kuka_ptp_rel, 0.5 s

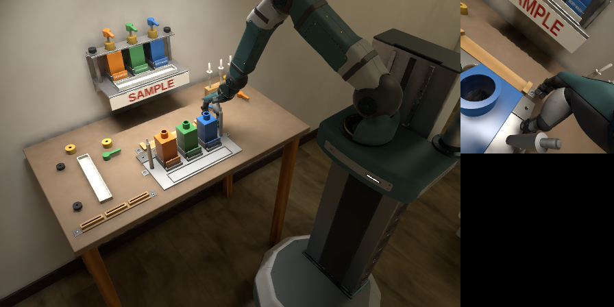R joints 80 52 105 -10 13, 179 -550 884, 12 9 -99, -1 -100 -9, 64, tips 15 7 125, 21 86 125, 4 86 125. Torso joints 750. Base. Camera 817 359 1720, -46 -57 -67, -79 62 2

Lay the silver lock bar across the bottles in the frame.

PTP_REL {A1 -0.03, A2 0.28, A3 -0.13, A4 -0.15, A5 0.02}
GRIP(64.3)
